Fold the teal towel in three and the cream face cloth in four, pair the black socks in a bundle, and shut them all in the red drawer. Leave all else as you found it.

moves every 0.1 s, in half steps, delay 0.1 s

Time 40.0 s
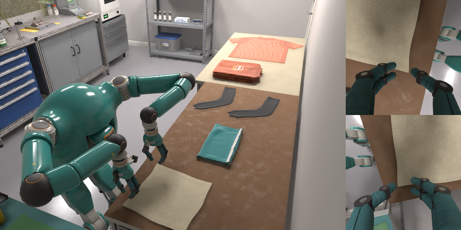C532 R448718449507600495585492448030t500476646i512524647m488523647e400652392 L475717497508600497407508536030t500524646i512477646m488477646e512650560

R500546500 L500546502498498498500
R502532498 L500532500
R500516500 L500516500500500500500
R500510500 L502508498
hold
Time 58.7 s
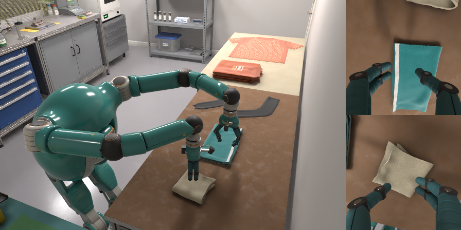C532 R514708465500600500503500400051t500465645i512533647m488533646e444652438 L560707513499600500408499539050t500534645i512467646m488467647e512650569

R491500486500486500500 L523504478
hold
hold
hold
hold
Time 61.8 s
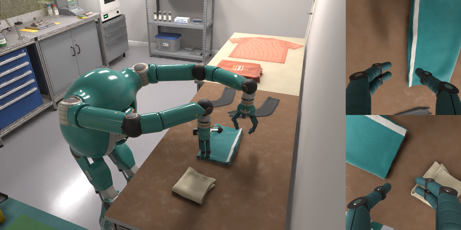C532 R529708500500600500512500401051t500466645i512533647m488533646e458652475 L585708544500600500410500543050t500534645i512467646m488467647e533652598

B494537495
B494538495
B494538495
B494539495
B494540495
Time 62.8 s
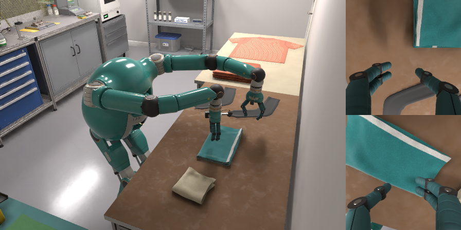C532 R545709534500600500508500400051t500466645i512533647m488533646e474652512 L603708575500600500411500546050t500534645i512467646m488467647e553652631

B494541495
B494541495
B494541495
B493541495
B493541495
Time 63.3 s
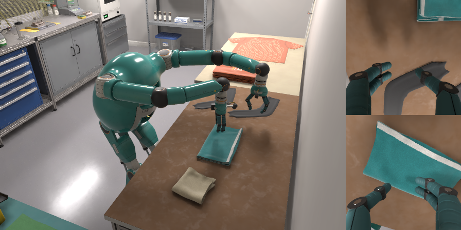C532 R554709552500600500506500400051t500466645i512533647m488533646e483652531 L613709592500600500412500548050t500534645i512467646m488467647e564652649

B494540495
B494540495
B494539495
B494538496
B494538496
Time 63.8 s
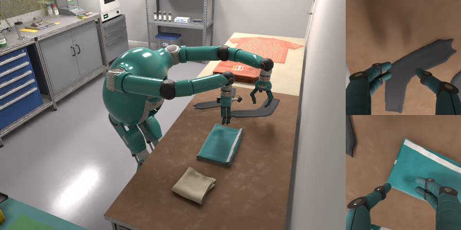C532 R564709569500600500505500400051t500466645i512533647m488533646e491652549 L623709608500600500413500550050t500534645i512467646m488467647e575652665

B494537495
B494536495
B494536496
B495535496
B495533496
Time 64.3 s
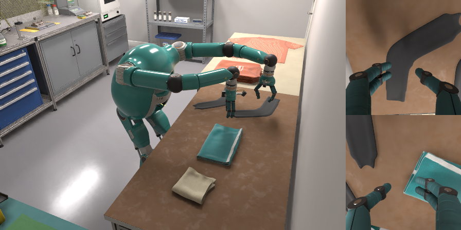C532 R572709584500600500503500400051t500466645i512533647m488533646e500652566 L632708622500600500414500551050t500534645i512467646m488467647e586652681

B495532496
B495531496
B495530496
B495529497
B496527497
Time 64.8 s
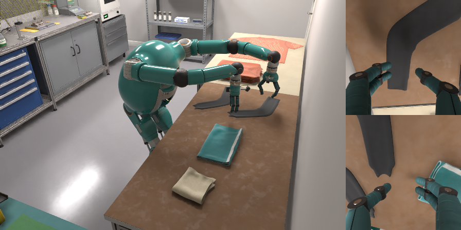C532 R580708597500600500501500400051t500466645i512533647m488533646e508652580 L640708635500600500415500553050t500534645i512467646m488467647e595652694

B496525497
B496524497
B496523497
B497522497
B497520497
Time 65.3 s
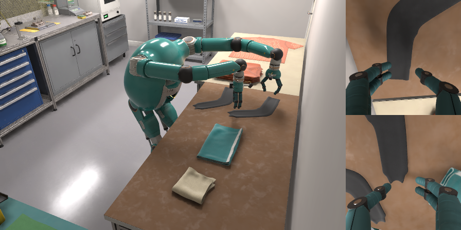C532 R587708608500600500500500400051t500466645i512533647m488533646e514652591 L647708645500600500415500553050t500534645i512467646m488467647e602652704

B497518498
B497516498
B498514498
B498513498
B498511499
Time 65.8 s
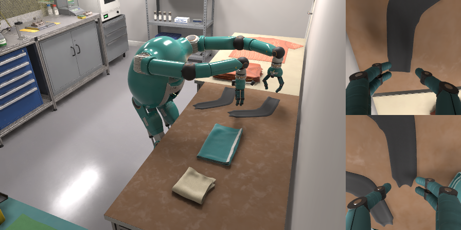C532 R591708615500600500499500400051t500466645i512533647m488533646e518652599 L652708651500600500416500554050t500534645i512467646m488467647e608652711

B499509499
B499507499
B499506499
B499504500
hold
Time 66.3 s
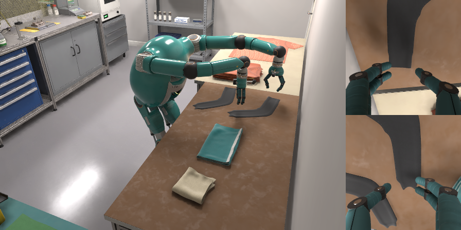C532 R593709618500600500499500400051t500466645i512533647m488533646e520652603 L654709654500600500416500555050t500534645i512467646m488467647e610652714

hold
hold
hold
hold
R500504500 L500504500
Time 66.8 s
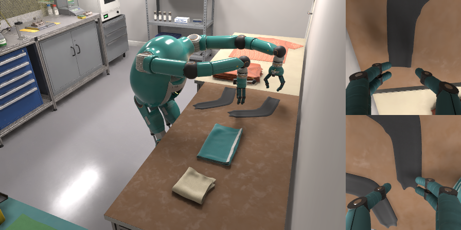C532 R593709619500600500499500400051t500466645i512533647m488533646e520652603 L654708655500600500416500555050t500534645i512467646m488467647e610652715

R498524500498500500500 L494524499498498498500
R494548501496498501500 L488548498497498495500
R493564503494498501500 L488562498497498495500
R496566501 L490566498
R498558500498500500500 L494558499
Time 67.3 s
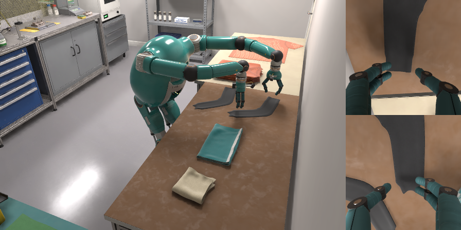C532 R593717619500600497500497400051t500466645i512533647m488533646e520657603 L653717654502600499416503554050t500534645i512467646m488467647e612656718

R498548500 L498546498
R500528500 L500528500
R500514500 L500514500
hold
L500502500
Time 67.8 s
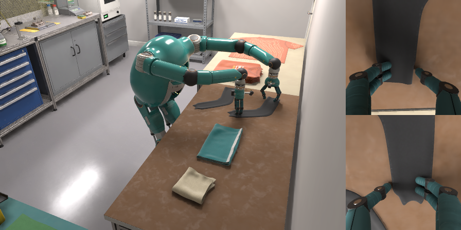C532 R592727619500600497500497400051t500466645i512533647m488533646e520663603 L652727654503600498415503553050t500534645i512467646m488467647e612661718

Ri500499500
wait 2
L500502500
L500504500
L500508500
Rt500501501m500501501 L502508500
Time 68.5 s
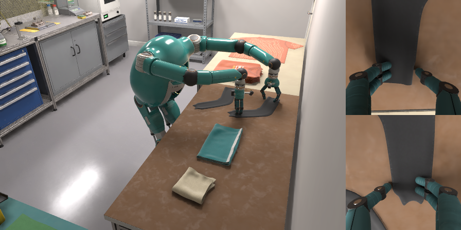C532 R592728619500600497500497400050t500466645i512533647m488533646e520663603 L652728654503600498415503553050t500534645i512467646m488467647e612661718

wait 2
L500508500
hold
Rt500505500i500495500m500495500 Lt500496500i500504500m500504500
R500504498t500506499m500494499 L502508498t500495500i500505500m500505500
R501504494i500495500m500494499 L505508497m500505500
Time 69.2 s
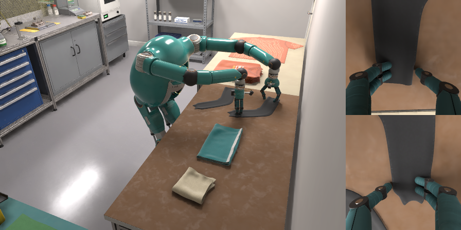C532 R592727619500600497500497400046t500468646i512531647m488531647e520663603 L652728654502600499415503553048t500533645i512468646m488468647e612661718

R502504492t500506500i500495500m500494500 L507506497t500495500i500505500m500505500
R499504494i500495500 L507506497t500495500i500505500m500505500
R499506494t500505500i500495500m500496500 L505506497t500495500i500505500m500505500
R501506494t500505500i500495500m500495500 L505506497t500495500i500505500m500505500
R502508492t500505500i500495500m500495500 L505508495t500495500i500505500m500505500
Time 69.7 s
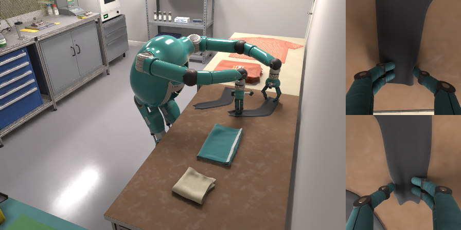C532 R592727618500600497500497400032t500475646i512524646m488524647e520663602 L653728654502600498415503553035t500527645i512475646m488475646e611661717

R499506494t500505500i500495500m500495500 L505506495t500495500i500505500m500505500
R500508492t500505500i500495500m500495500 L505506497t500496500i500504500m500504500
R500508492t500505500i500496500m500495500 L505508497t500496500i500504500m500504500
R499506494t500505500i500496500m500496500 L505508497t500496500i500504500m500504500
R500506492t500505500i500496500m500496500 L507508497t500496500i500504500m500504500
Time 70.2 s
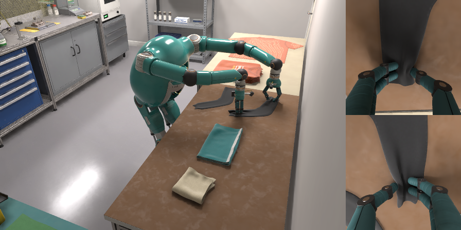C532 R592727616500600497500497400019t500481646i512517646m488517646e520663602 L654728653502600498415503553023t500522645i512482646m488482646e611662715

R500508492t500505500i500496500m500496500 L507508497t500496500i500504500m500504500
R500508492t500505500i500496500m500496500 L505508497t500496500i500504500m500504500
Rt500505500i500496500m500496500 L505508497t500496500i500504500m500504500
R502508492t500505500i500496501m500496501 L505508497t500496500i500504500
R500508492t500505500i500496501m500496501 L505508497t500496500i500504500m500504500
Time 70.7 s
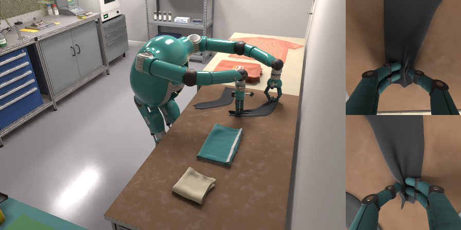C532 R592727615500600497500497400006t500488646i512512646m488511646e519663602 L655728652502600498415503553012t500517645i512487646m488487646e610662713

R500508492t500505500i500496501m500496501 L505508497t500496501i500504501m500503501
R500508492t500506500i500495500m500495500 L505508495500500500500t500496501i500504501m500503501
Rt500504499i500495500m500495500 L505508497t500495500i500504500m500504500
R499508494t500502499i500494500m500494500 L505508497t500494499i500505500m500505500
Ri500493499m500493499 Lt500494499i500505500m500505500
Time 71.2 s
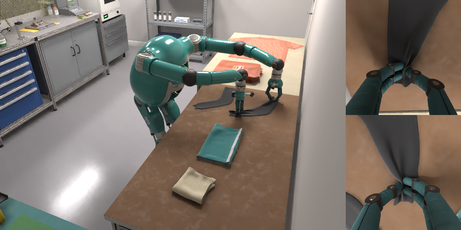C532 R592727614500600497500497400000t500489647i512507647m488507648e519663601 L656728651502600498415503553002t500512646i512493647m488492646e610662711

Rt500507497i500496498m500496498 Lt500494500i500505500m500505500
Rt500516493i500491495m500491495 Lt500499500i500506500m500506500
Rt500523489i500486493m500486493 Lt500496498i500503499m500502499
Rt500524488i500484492m500484492 Lt500488495i500509496m500508496
Lt500480491i500513493m500513494
Lt500476488i500517491m500517492
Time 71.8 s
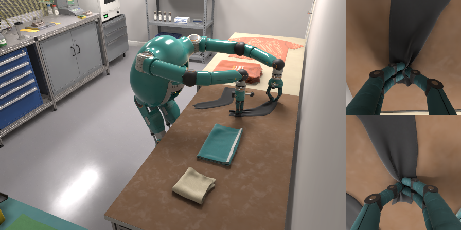C532 R592727614500600497500497400000t500491646i512505647m488505647e519663601 L657728651503600498415503553000t500511647i512496647m488495647e609662711

Lm500516492
hold
hold
R495484503 L495486505
R490460508 L489460512
R485434511 L485432515
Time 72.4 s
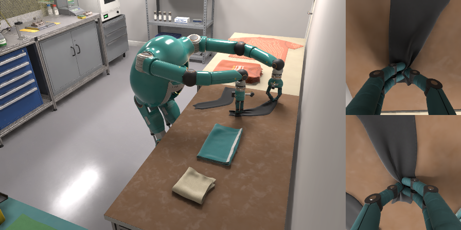C532 R592726614500600497500497400000t500491646i512505647m488504647e519663601 L656727652502600498415503553000t500509646i512496647m488496647e610662712

R478424518 L475422522500498500500
R467430520498496500500 L460430529500496498500
R459444520496492501500 L443444538498492498500
R449466520496488501500e473472472 L428468543498488498500
R443484519496486501500 L419486547498486498500
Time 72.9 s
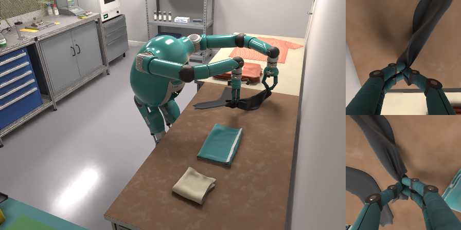C532 R585709618501600495503495400000t500491646i512505647m488504647e514654595 L648709658505600498414505551000t500509646i512496647m488496647e613652727

R440496516496486501500 L412498550498486498500
R439500518496486501500 L412502550498484498500
R441502519496484501500 L413504548498484498500
R441502519494484501500 L413506548499484496500
R441504521494486499500 L414508550499486496500
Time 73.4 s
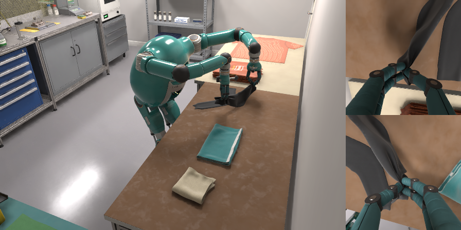C532 R569707624502600490517490402000t500491646i512505647m488504647e506651587 L625707670510599496408511538000t500509646i512496647m488496647e612647747

R442510523496488499500 L419512549498488498500e491486543
R446520526498492502500 L430520545500490500500e489488534
R451528529498494502500 L438528543500492500500
R457534530 L449536541
R463538533500498502500e504514501 L458538536500498502500
